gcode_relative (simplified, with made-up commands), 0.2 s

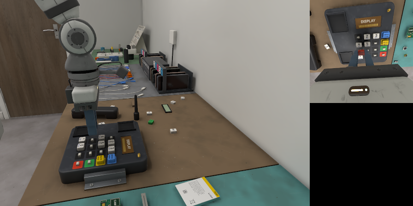R 413 -44 80, 1 0 -100, -23 -97 -1, 19. Base. Camera 370 -506 339, 39 83 -40, 90 -43 0

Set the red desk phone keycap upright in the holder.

G91 G1 X-27.2 Y-39.7 Z-1.7 A0.0 B0.0 C0.0 S13.7
